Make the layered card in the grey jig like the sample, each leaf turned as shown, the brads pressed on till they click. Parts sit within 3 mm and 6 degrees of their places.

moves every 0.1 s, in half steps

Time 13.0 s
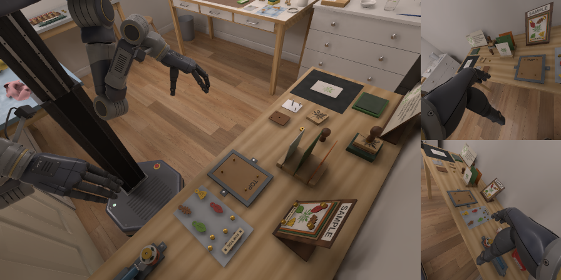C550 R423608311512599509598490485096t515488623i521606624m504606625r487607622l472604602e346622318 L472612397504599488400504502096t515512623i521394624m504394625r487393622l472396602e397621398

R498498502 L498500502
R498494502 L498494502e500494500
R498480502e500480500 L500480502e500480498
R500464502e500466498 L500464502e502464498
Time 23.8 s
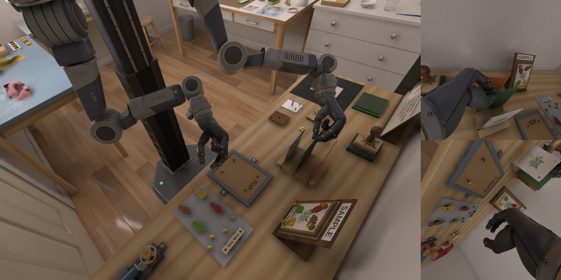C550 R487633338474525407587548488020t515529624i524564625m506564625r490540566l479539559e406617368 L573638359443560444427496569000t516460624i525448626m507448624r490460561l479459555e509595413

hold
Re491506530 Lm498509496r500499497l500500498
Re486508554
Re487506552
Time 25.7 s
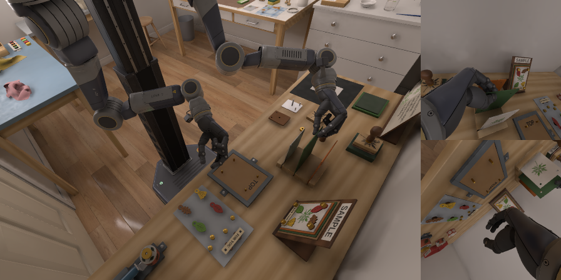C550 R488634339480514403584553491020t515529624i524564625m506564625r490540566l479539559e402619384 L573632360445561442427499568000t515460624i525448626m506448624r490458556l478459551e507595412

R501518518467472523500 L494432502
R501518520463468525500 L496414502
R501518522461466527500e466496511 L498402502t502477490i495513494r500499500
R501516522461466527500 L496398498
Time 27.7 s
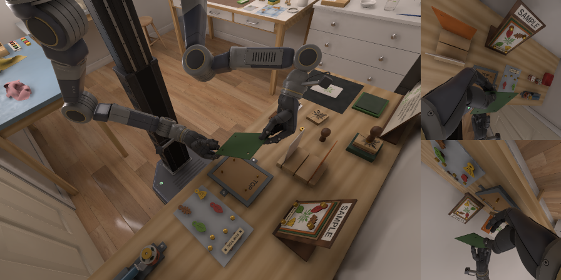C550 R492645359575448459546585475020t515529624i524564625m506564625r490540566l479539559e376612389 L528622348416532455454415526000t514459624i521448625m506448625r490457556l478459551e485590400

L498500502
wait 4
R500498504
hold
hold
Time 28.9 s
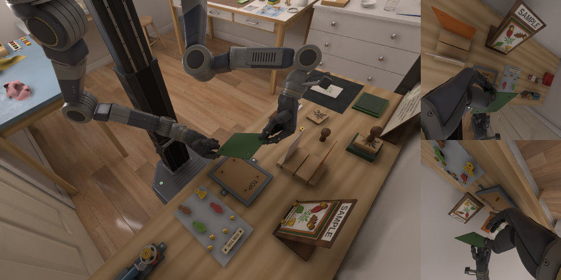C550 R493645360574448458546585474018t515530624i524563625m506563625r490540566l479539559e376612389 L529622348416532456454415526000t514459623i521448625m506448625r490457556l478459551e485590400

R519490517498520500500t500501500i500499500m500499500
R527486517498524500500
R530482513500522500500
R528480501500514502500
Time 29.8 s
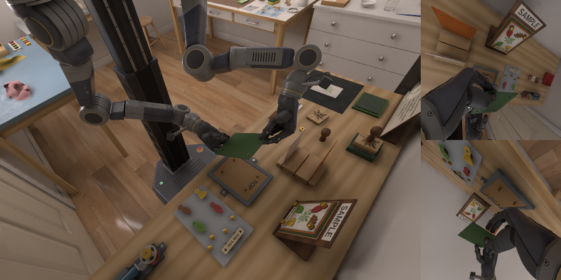C550 R501640360566448446540585466017t515531624i524563625m506563625r490540566l479539559e388616389 L529622348416532456454415526000t514459623i521448625m506447625r490457556l478459551e485590400

Rt500504500i500495500m500495500
Ri500495500m500494500
Rt500504500i500495500m500494500
Rt500503500i500495500m500494500
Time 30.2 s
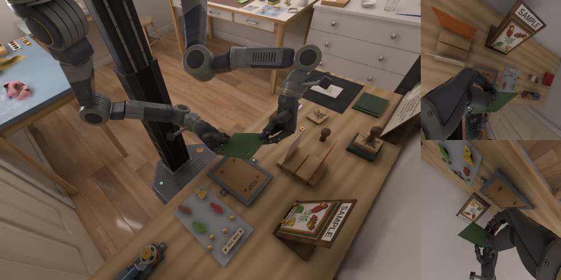C550 R501640360566448446540585466007t515535624i524557626m506556626r490540566l479539559e388616389 L529622348416532456454415526000t514459623i521448625m506447625r490457556l478459551e485590400

Rt500503501i500494500m500494500
Rt500504501i500494500
Rt500501500i500497500m500498499
Rt501509496i499496498m499495497l500500499
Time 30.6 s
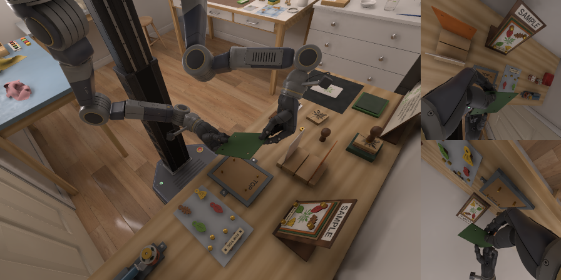C550 R501640361566448446540585467000t515537625i524552626m507552626r490540566l479539559e388616389 L529622348416532456454415526000t514459623i521448625m506448625r490457556l478459551e485590400

Rt502518492i497492496m499491495r500500497l500500498
Rt503526488i497491495m499488493l501500497
Ri498493496r500500497
Rt503527489i498491496m497488494r500500497l501501497 Lt501479491i499513494
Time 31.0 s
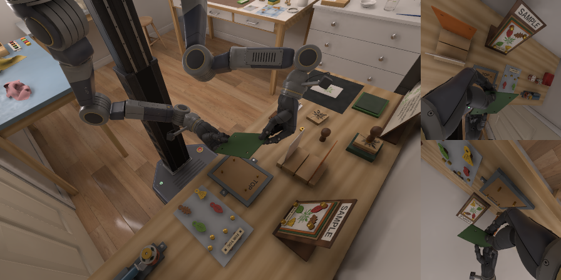C550 R501640360566448446540585467000t515538624i523549625m508550625r490540563l479539557e388616389 L529622348416532456454415526000t514459623i521448625m506447625r490457556l478459551e485590400

Rr500500497
Rr500500497l500500498
Ri498492496r500500497l500500498 Lt501483493i499510496m500508496
Lt500493498i500504499m500503499
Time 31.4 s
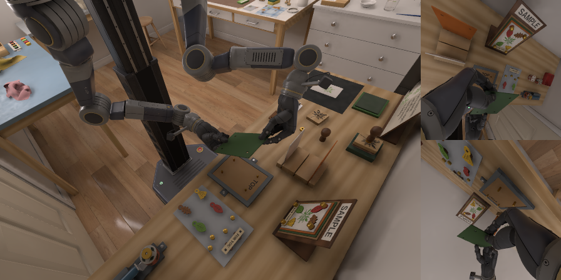C550 R501640360566448446540585467000t515537624i523548625m508549625r491540559l479540554e388616389 L529622348416532456454415526000t514459624i523448625m506447625r490457556l478459551e485590400

Lt500501500i499499500m500499500
Rr499501498l500501499 Lt500502500i499498500m500498500
Lt500503500i499497500m500497500
Lt500504500i500496500m500496500
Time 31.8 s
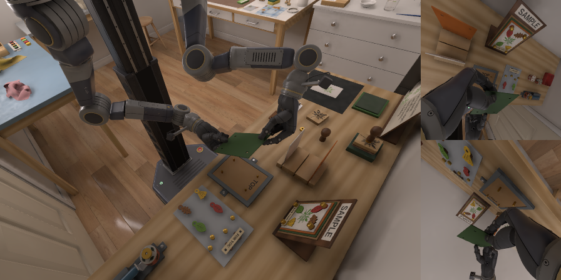C550 R501640360566448446540585467000t515537625i523548625m508550625r490541557l479541552e388616389 L529622348416532456454415526002t514462624i522446626m506445625r490457556l478459551e485590400

Rt504527488i498493496m497488493r500502499l500501499 Lt500508500i500491500m500493500r500502504l500501501
Lt501506500i501492500m500494500r500501504l501502505
Lm500496500r500503505l500501504
Lm500498500r500501506l500500504
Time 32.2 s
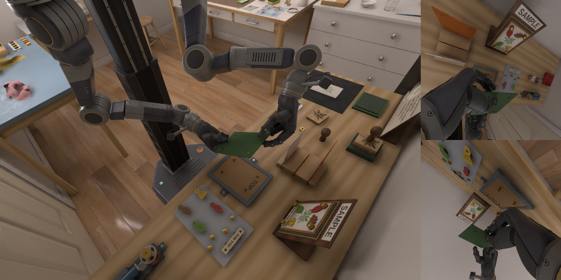C550 R501640360566448446540585467000t514537624i523549625m503549625r490542556l478542551e388616389 L529622348416532456454415526017t515469624i523437626m506438625r490459561l478460554e485590400

Ri498493496m502490494 Ll501501504
Ll501501504
L500498502r500500502
L506496506r500500501
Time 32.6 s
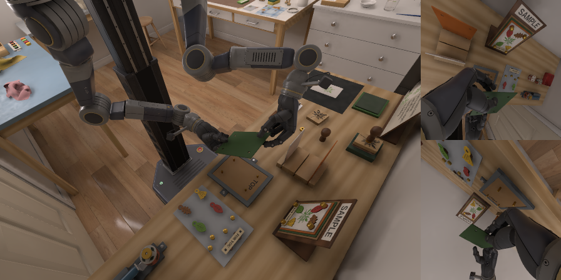C550 R501640360566448446540585467000t514537624i523549625m502549625r490542556l478542551e388616389 L529622348416532456454415526018t515469624i523437626m506437625r490460566l479461559e485590400

L514492512
L527488517
L535486521
R498502502504502506500 L531488519
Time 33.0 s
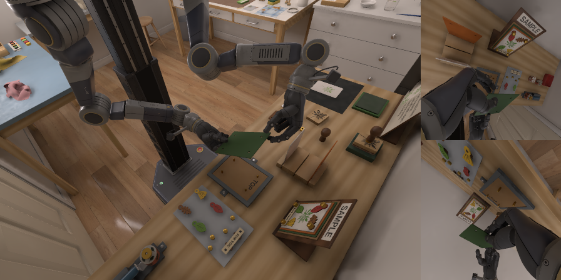C550 R501640360566448446540585467000t514537624i523549625m502549625r490542556l478542551e388616389 L534620351416532455454415526018t515469624i523437626m506437625r490460566l479461559e490588400

R496504500512502514500t503528488i498492496m503490494 L522490513t500501501i501499500m500499500
R492508498523504525500 L524494509494502492500
R490512500529504535500 L534500505487504482500t500501500
R492512500535504539500 L558506506481508471500
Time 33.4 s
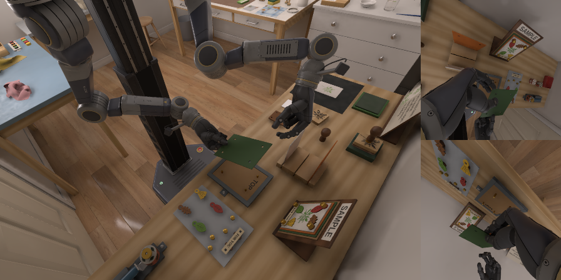C550 R500643360572470437522595480000t514537625i523548625m502549625r490542556l478542551e385615392 L541619353418535455449419530020t515470625i524436626m506436625r490460566l479461559e494588400

R496514498537504541500 L582510508473512461500
R498514498537504543500 L596512509467512455500
R498516500537504543500 L600512509465512453500
R496524502531502535500 L600516509467512453500
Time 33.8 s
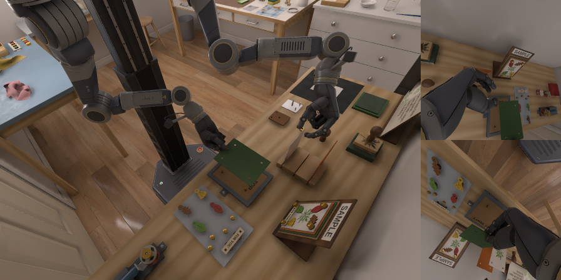C550 R499648359573512432491599508000t514537625i523548625m502549625r490542556l478542551e391617391 L562622354427549453432449552020t515471624i524436626m506436625r490460566l479461559e505589405

R496532502523500523500t503528488i498492496m503489494 L596522509467512453500e561490528
R496534500512502512500 L586534510469510457500
R496530498 L574544508473508461500
R498518500500500502500 L554540506479506471500
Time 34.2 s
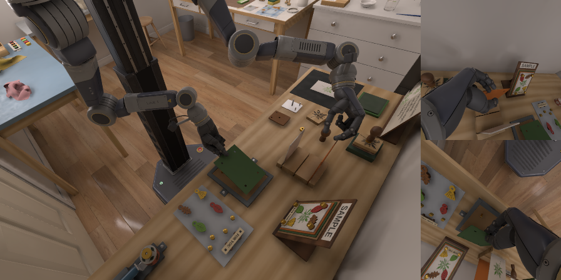C550 R499655359570527434481596519000t514537625i524548625m505550625r490542556l478542551e395618389 L582630355439559446427485567020t515471624i524436626m506436625r490460566l479461559e520587412

R498508500 L534528503487504482500
L514512500494500490500
L502502500
hold
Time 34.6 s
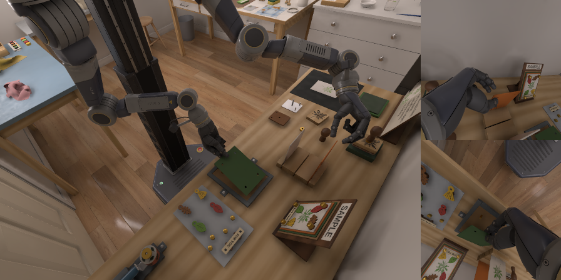C550 R499656359570528434480596519000t514537625i524548625m505550626r490542556l478542551e395618388 L588634355444560443427496568020t515471624i524436626m506436625r490460566l479461559e525586416

L496498500500500500500
hold
hold
R498502500500500496500
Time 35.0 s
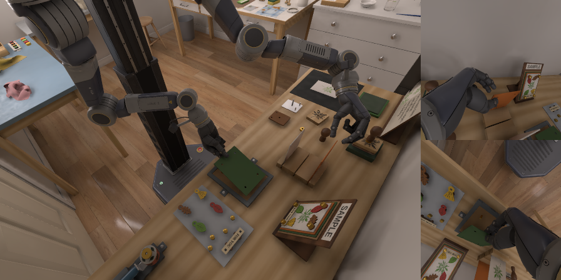C550 R499656359570528434480596519000t514537625i524548625m505550626r490542556l478542551e395618388 L587634355444560443427496568020t515471624i524436626m506436625r490460566l479461559e525586416

R498502500502500494500
R496504500506500492500
R496504500506500492500
R496504500504500494500
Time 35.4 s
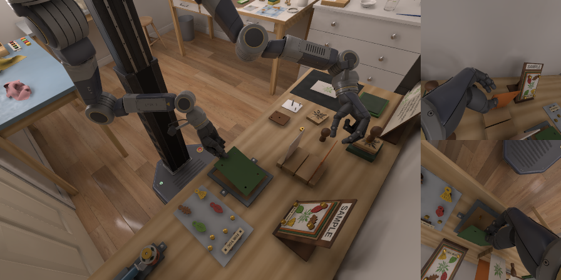C550 R499657359571526435485596522000t514537625i524548625m505550626r490542556l478542551e393617390 L587634355444560443427496568020t515471624i524436626m506436625r490460566l479461559e525586416

R496502500504500494500
R498502500
hold
hold
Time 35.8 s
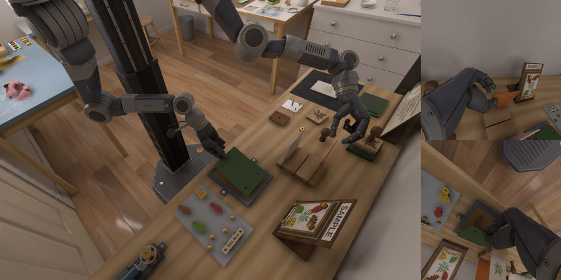C550 R499658359572525435487596524000t514537625i524548625m505550626r490542556l478542551e392617391 L587634355444560443427496568020t515471624i524436626m506436625r490460566l479461559e525586416

hold
hold
R496504502 L492504492t500499500i500501500m500501500
R496510502 L484512484
R496512502 L479518483
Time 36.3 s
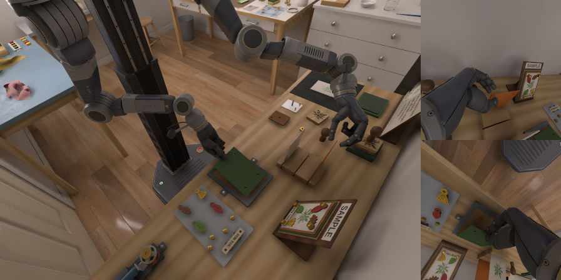C550 R498659359572525435487596524000t514537625i524548625m505550626r490542556l478542551e392617392 L585636353444560443427496568018t515470624i524436626m506437625r490460566l479461559e524587416

R498512500 L479516483
R498512500t503529487i497493497 L482514485
R498510500502500500500 L486512486t500497500i500506500m500504500
R498506500506500506500 L490508492t500496500m500505500
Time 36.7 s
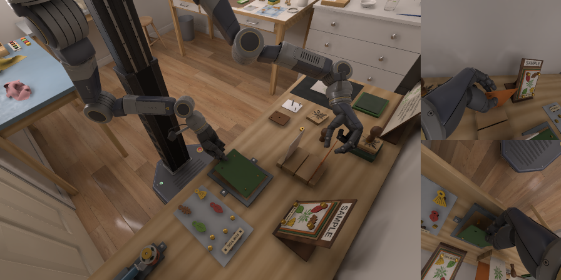C550 R498662359572527436487596525000t514537624i522548625m505550626r490542556l478542551e392617392 L582640350444560443427496568014t515468624i524440626m506439625r490460566l479461559e522588415

R498504500510500514500 Lt500496500i499507499m500505500
R498502502517500520500 L498498502t500496500i499507499m500505500
R498502502521498523500 Lt500496500i500506500m500505500
R498504500521498523500 Lt500496500i500504500m500505500
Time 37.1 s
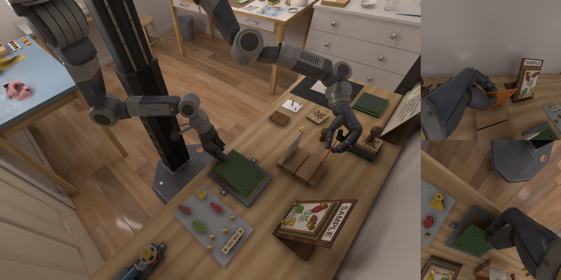C550 R498664359567545441472589537000t514538624i522549625m506550626r490542556l478542551e397618388 L582640350444560443427496568002t515463624i524447626m506446625r490460566l479461559e521588415

R498504500521500523500 Lt500496500i500503500m500505500
R498504500519500521500 Lt500497499i499503499m500501499
R500504500515500518500t502522491i499494497m500491495 Lt501487495i498507497m500505496r500500498l500500499
R500502500508500510500t501508498i500497499m500497498 Lt503478491i497511495m499509494r500500497l501500497
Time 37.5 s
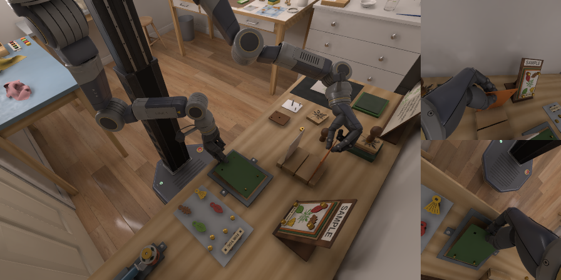C550 R498665359560561447461579547000t514538624i523552626m506551626r490542556l478542551e405619382 L582640350444560443427496568000t515461624i523449625m506448624r490460565l479461559e521588415

R498500500t500499500i500499500m499500500 Lt503476489i497512494m499510494r500500497
Rt500498500i499500500m499501499 Lm499510495r500500497l501499497
Rt500497500i499502500m499503499 Lt503477490i497512495r500500497
Rt500496499i499504500m500504499 Lr500500497l500500498
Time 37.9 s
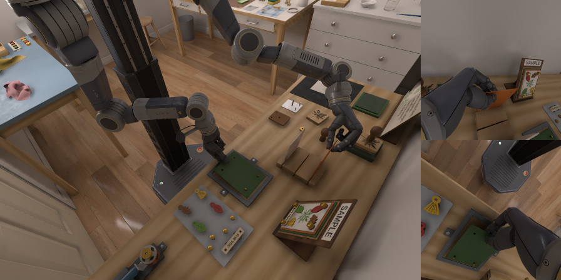C550 R498665359559561448460579547004t514534625i522552626m505553626r490542556l478542551e406619382 L582640350444560443427496568000t515461624i524449625m504449624r490460561l479460555e521588415

Rt501494500i501514501m500509500r500500503l501498502 Lr500500497l500500498
Ri501512499m501507500r500499504l501498505
Rt501499500i501509498r500498507l501498505 Lr500499497l500499498
Rt501503500i501501499m501505501l500499502
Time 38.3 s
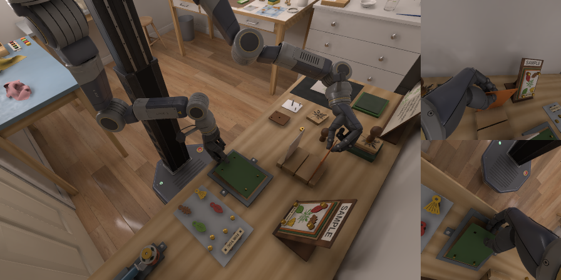C550 R498665359559561448460579547016t515530624i523563625m506557624r490541562l479539556e406619382 L582640350444560443427496568000t515461624i524449625m504449624r490459558l479460552e521588415

R496502502i501498500m501505501r500501503l500500502
R494502504m501506501r500500502l500500502 Li496513494m501509495r500499499l500499499
R490502506t500501500m501507502r500500502
R486500510l500500502
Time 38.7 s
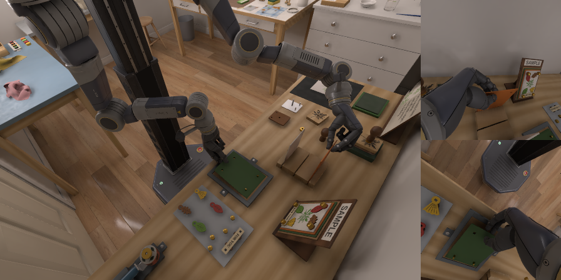C550 R497665360559561448461579548012t515532624i524561625m506558624r490541565l479539558e405619382 L582640350444560443427496568000t515461624i526450625m506449624r490458557l478459551e521588415

R484500512m501508502 Lr500499499
R482500515m501507502
R484498514m500503501
R488498510
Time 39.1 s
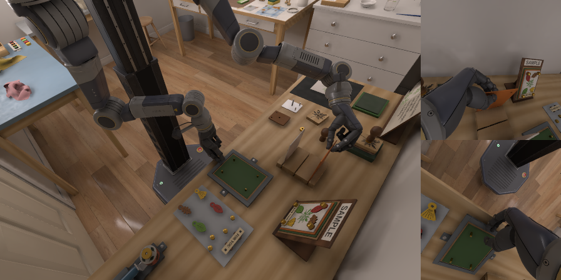C550 R494665363559562448460578548016t515533624i524561625m507565626r490541566l478539559e402619384 L582640350444560443427496568000t516461624i526450625m506449624r490458556l478459551e521588415

R492496506m499497500
Rm499496499
R496498502
hold
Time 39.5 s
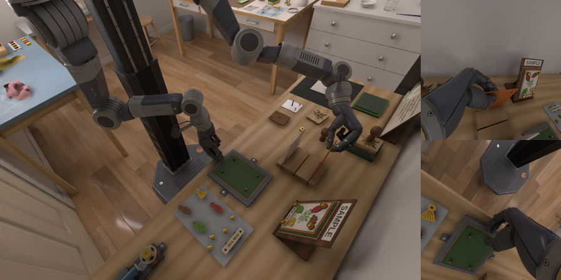C550 R493664364559561448460579547014t515533624i524561625m506561625r490541566l478539559e401619385 L582640350444560443427496568000t516461624i526450625m506449624r490458556l478459551e521588415

Li494513494m499508496r499499499
hold
hold
hold
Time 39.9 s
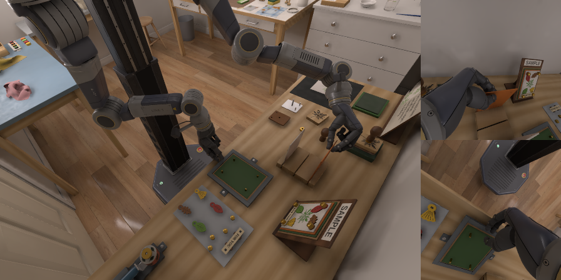C550 R493664364559561448460579547014t515533624i524561625m506561625r490541566l478539559e401619385 L582640350444560443427496568000t514461624i521449625m506448624r489457556l478459551e521588415

R498492500494498492500t500497500i500504500m500503500 L494484504498500498500
R496484498488498484500 L492466506496500496500
R494474498479496473500 L490452504496500494500
R494466496471492463500 L492442504
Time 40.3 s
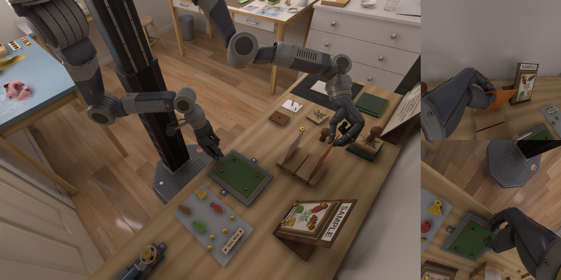C550 R493660363569545443472589536020t515530624i524564625m506564625r490541566l478539559e395618389 L582632350446560442427500568000t514461624i521449625m506448624r489457556l478459551e517589412

R494462494465492457500 L494424502
R496462494463492455500 L496408500e493476472
R498468492463492457500 L498406500
R498474492465492457500 L496410500
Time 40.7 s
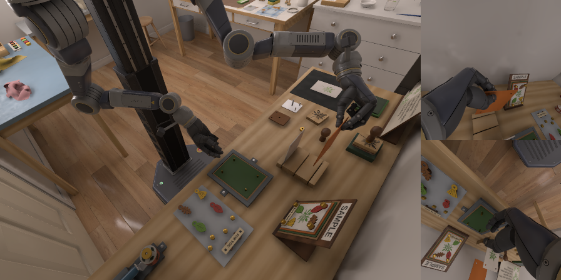C550 R493650361580504440502600508020t515530625i524565625m506564625r490541566l478539559e380612399 L581613351446561442427500568000t514461624i521449625m506448624r489457556l478459551e514585407

R498482496471492463500 L488430498504500506500
R498490498477492471500 L480454497506498510500
R498496498479494477500e492498494 L474466497508498512500
R498498496477496477500e493508452 L470472495508498514500
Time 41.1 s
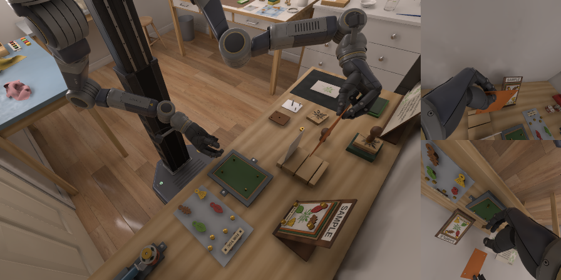C550 R493648360581476447522597491020t515530625i524565625m506564625r490541566l478539559e375609403 L577603350442560444426491567000t514461624i521449625m506448624r489457556l478459551e512582404

R500494492475494471500 L458486491513496520500
R502492492473494465500 L446502490519494525500
R502492496477494471500 L438512490521492529500
R502492498485494478500 L434516492521492531500
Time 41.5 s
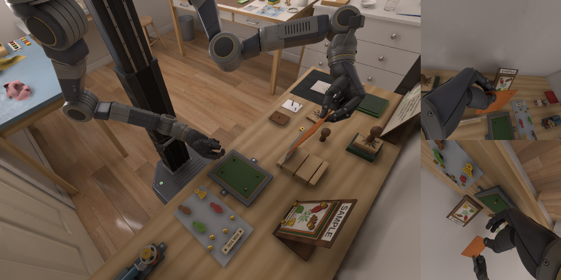C550 R493646359576450457543587476020t515530625i524565625m506564625r490541566l478539559e376612390 L564604348434555449427467559000t514461624i521449625m506448624r489457556l478459551e505583401

R500494500494498488500 L434522496521492531500e462504487
L434526496521492531500
L432532496523492531500
L432536498523492529500
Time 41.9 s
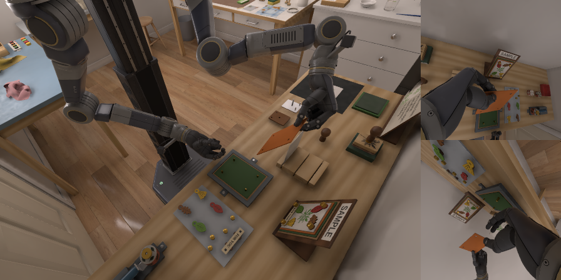C550 R494645359574447458546585475020t515530625i524565625m506564625r490541566l478539559e377613389 L549610347425546453434441546000t514461624i521449625m506448624r489457556l478459551e496585399

L430540500521494529500
L428542502521494529500
L432540502521492529500
L436540504519494527500
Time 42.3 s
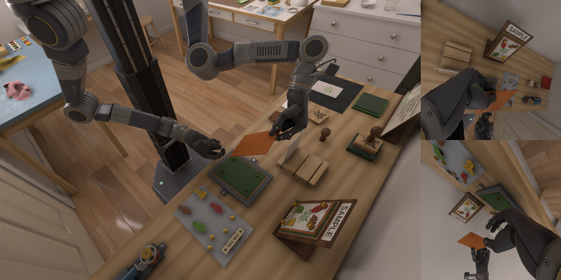C550 R494645359574447458546585475020t515530625i524565625m506564625r490541566l478539559e377613389 L534619347419536455447421532000t514461624i521449625m506448624r489457556l478459551e488588399

L450530503513496520500
L468520503508498512500
L484508504504498506500t502477490
L494502502502500502500
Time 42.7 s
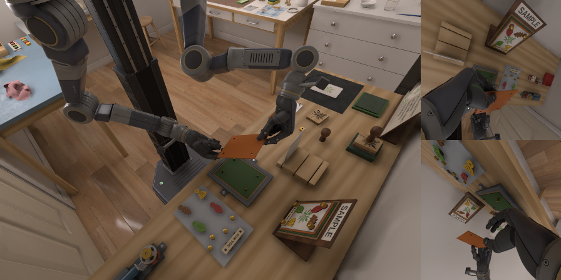C550 R493645359574447458546585475020t515530625i524565625m506564625r490541566l478539559e377613389 L527623348417532455453415526000t514461624i521449625m506448624r489457556l478459551e483590400

hold
hold
hold
R508490500496504502500t500501500i500498500m500499500
